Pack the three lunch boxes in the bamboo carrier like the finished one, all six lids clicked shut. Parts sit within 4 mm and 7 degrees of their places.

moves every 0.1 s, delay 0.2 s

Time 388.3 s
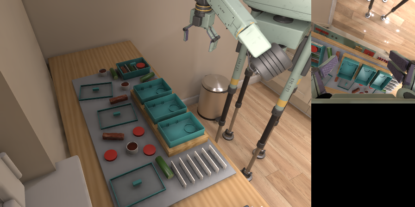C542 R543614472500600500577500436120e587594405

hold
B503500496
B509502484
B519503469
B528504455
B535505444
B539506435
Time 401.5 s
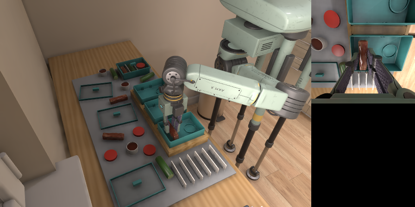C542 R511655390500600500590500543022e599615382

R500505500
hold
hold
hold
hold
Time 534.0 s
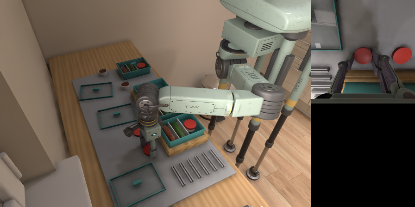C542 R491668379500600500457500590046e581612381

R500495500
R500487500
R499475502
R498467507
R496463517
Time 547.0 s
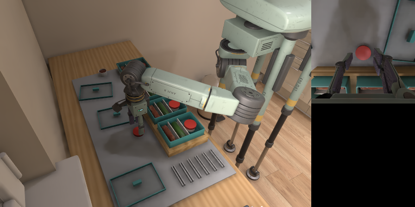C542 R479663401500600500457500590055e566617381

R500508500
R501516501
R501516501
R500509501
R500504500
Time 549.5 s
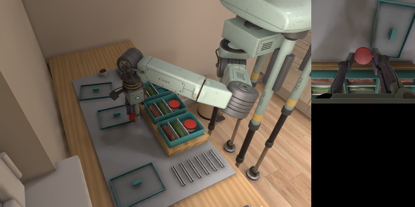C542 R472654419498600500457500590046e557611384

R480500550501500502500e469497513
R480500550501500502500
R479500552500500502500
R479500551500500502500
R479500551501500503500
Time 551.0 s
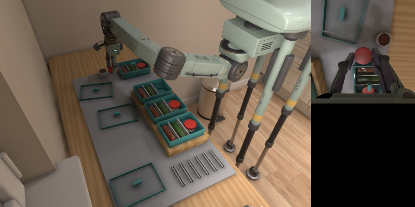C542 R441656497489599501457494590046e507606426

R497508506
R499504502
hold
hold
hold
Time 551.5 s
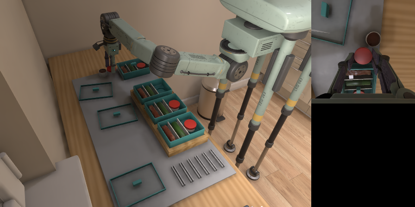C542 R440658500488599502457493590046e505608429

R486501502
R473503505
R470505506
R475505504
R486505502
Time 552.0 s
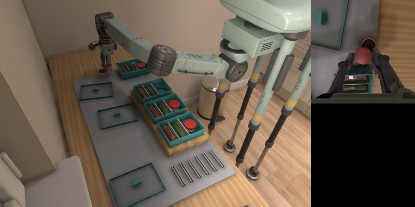C542 R431660501489599502457493590046e501610436

R495505501
R499503501
R499502500
hold
R498501500
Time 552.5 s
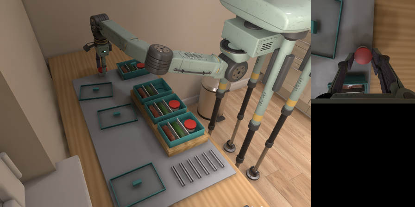C542 R427662502488599502457493590046e500611438

hold
R499501500
R499502500499500498500
R499503500499500495500
R499503501499500494500
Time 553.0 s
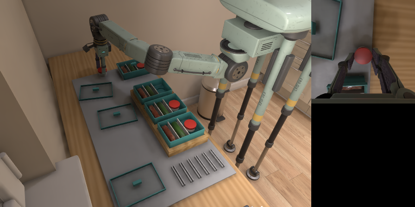C542 R427662502489599502457494590046e499612440

R499502500499500494500
R499502500499500495500
R500502500499500496500
R500501500
hold
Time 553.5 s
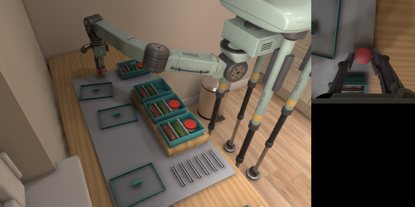C542 R426663502500600500457500590046e497613446

hold
R500504500
R500507500
R500510500
R500513500
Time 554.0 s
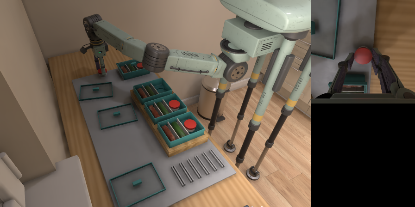C542 R426663502499600500457500590046e497613446

R499514500
R499514500
hold
hold
hold
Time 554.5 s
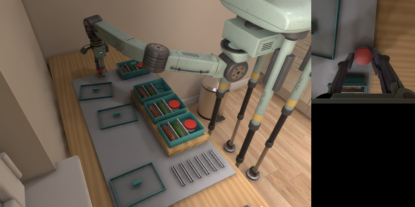C542 R426664502499600500457500590046e496614446

R500506500
R500501500500500499510
R500500500500500499507
hold
hold
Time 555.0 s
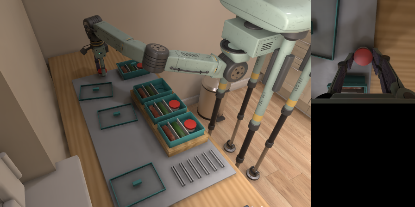C542 R426665502500600500457500590053e496614446

R500499500
R500495500
R500489500
R500489500
R501494500
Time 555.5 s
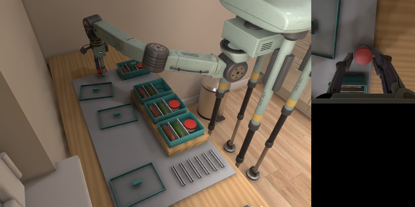C542 R426662502500600500457500590053e497613446

R500498500
hold
R500500500
R500500500500500500463
hold
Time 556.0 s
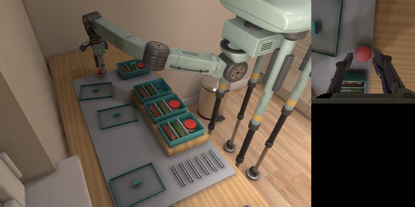C542 R426660502500600500457500590053e497612447

R500500500
hold
hold
hold
hold
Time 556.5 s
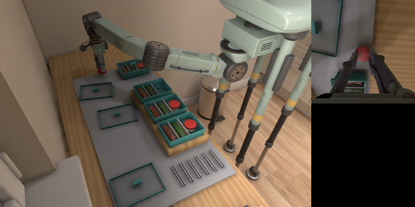C542 R426660502500600500457500590017e497612447

hold
hold
R500502500
R500505500
R500508500
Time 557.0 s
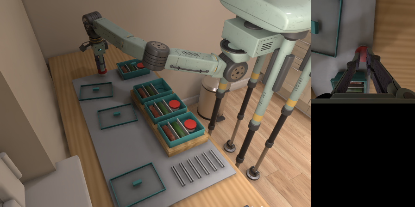C542 R426661502500600500457500590016e497612447

R500510500
R500513500
R500516500
R500517500
R500517500
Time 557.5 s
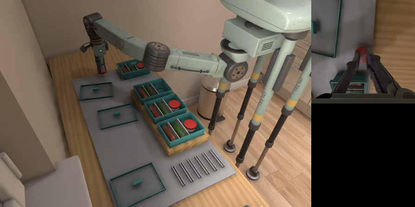C542 R426662502499600500457499590016e497613446

hold
hold
R500506500
R500497500499500498539
R500495500
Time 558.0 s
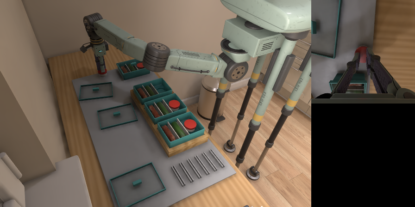C542 R426662502499600500457499590016e497613446

hold
hold
hold
hold
hold
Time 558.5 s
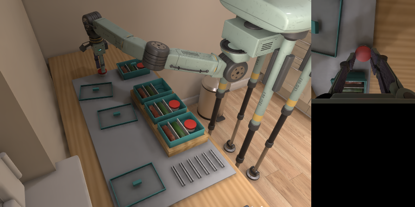C542 R426661502500600500457500590049e497612447

hold
hold
R500504500
R500508500
R500509500
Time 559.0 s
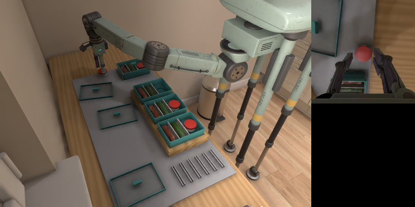C542 R426661502500600500457500590055e497612447

R500506500
hold
hold
R500500500500500500483
hold
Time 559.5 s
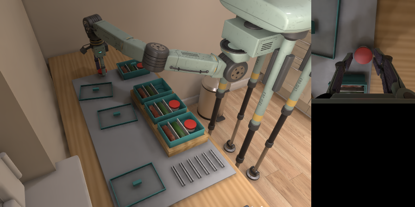C542 R426664502500600500457500590055e496613446

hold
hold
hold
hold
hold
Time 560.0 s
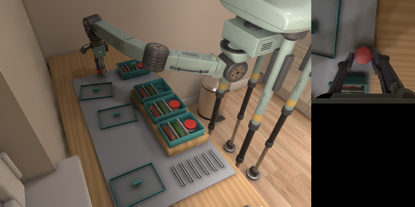C542 R426664502500600500457501590046e497613446

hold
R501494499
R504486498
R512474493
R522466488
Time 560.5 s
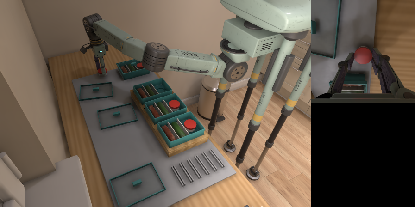C542 R428660501500600500457500590047e497612446

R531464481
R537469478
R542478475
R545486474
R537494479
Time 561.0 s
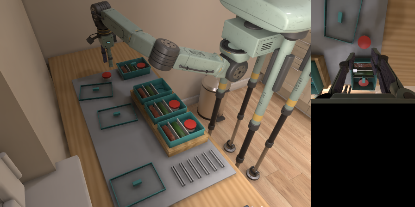C542 R444645492499600500457500590038e507602430

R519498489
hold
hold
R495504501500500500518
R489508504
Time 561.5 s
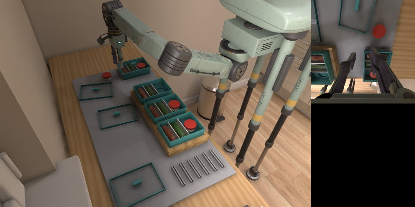C542 R453643486500600500457500590038e513600421

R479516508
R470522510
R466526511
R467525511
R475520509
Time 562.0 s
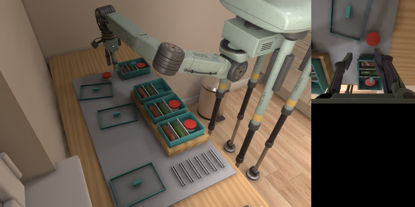C542 R439653491500600500457501590056e506605429

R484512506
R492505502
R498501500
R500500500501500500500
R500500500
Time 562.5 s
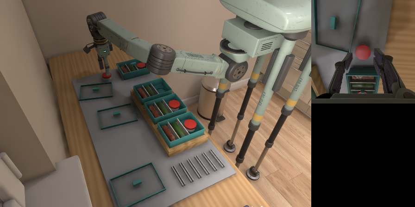C542 R434658493500600500457500590056e502609435

R500500500500500500500
R500501500
R500508500
R500516499
R500515499
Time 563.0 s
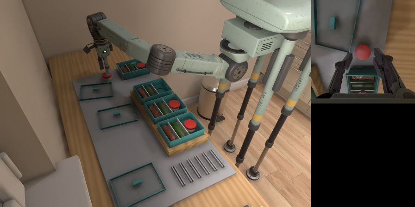C542 R434660493500600500457500590056e502609435

R500509500
R500504500
hold
hold
R500500500500500500482
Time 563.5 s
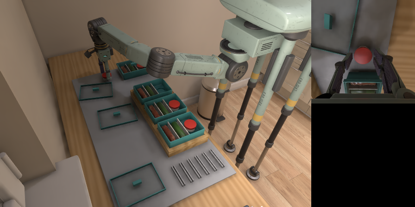C542 R434664493500600500457500590056e501612434

hold
hold
hold
hold
hold
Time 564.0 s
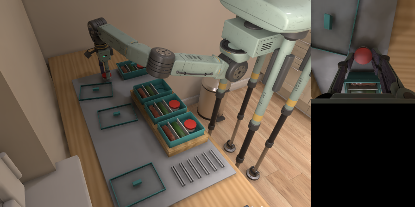C542 R434664493500600500457500590047e501612434

hold
hold
hold
hold
R501494500
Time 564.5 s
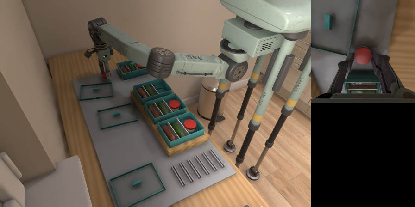C542 R434664493500600500457500590046e501612434

R503487499
R510476495
R519469490
R528466485
R534468483
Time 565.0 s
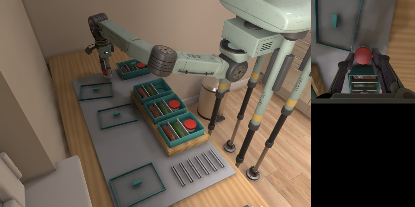C542 R439653490499600500457500590046e504607431

R539475480
R543483478
R546491476
R547497477
R547500477e532501467
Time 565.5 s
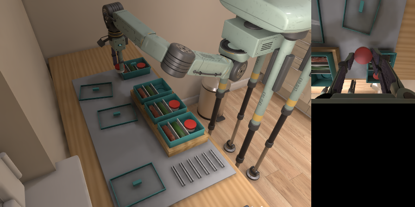C542 R459643480499600500457500590046e519599414

R547500476
R546500476
R548501476
R547501476
R545502477
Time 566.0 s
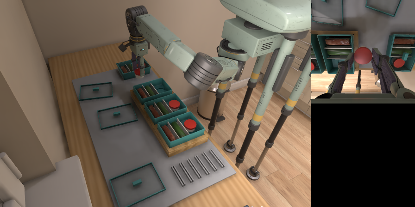C542 R483643467499600500457500590046e539599397

R539504480
R531505484
R520504490
R511503494e508507495
hold
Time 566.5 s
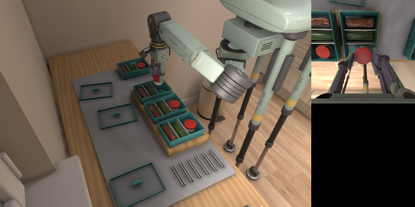C542 R502645458500600500457500590046e556603388

R501501499
R500500500
hold
R500501500
R500506500
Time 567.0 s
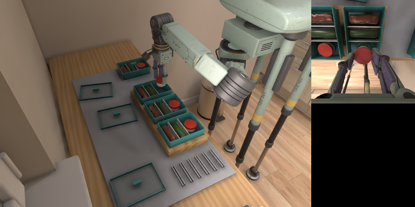C542 R503645457500600500457500590046e556604387

R500511501
R500514501
R500516500
R500516499
R500516500
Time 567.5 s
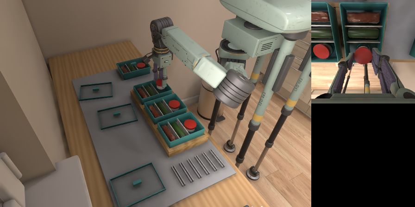C542 R503652457500600500457500590046e556606386

R500512500
R500506500
hold
R500501500
hold
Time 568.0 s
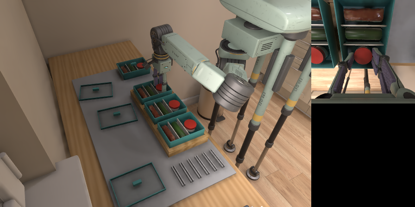C542 R503656457500600500457500590046e556608386

hold
R500500500500500500510
R500500500500500500509
hold
hold
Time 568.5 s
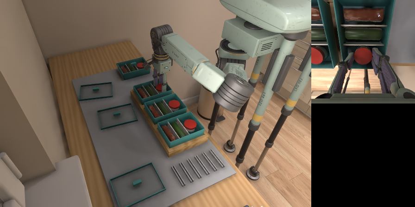C542 R503656457500600500457500590050e556608386

R500499500
R500494500
R500489500500501500460
R500484500500502500460
R499482500500504500460
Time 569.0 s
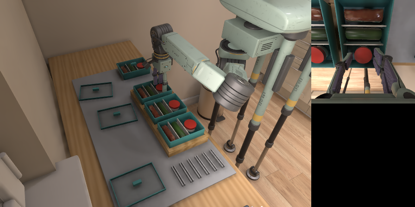C542 R503654457500600500457500590052e556607386

R498487499500509500460
R496494498500514500463
R495499497500516500500
R495500498500518500500
R495500498499519500500e495503500
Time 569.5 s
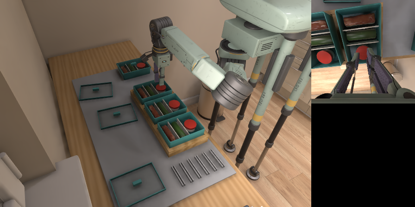C542 R501649457500600500475500597010e555608386

R495501498500518500500e499498501
R495500498500518500500e499499501
R495500497500519500500e496504500
R495500497500518500500e498500501
R495500498500518500500e502494501
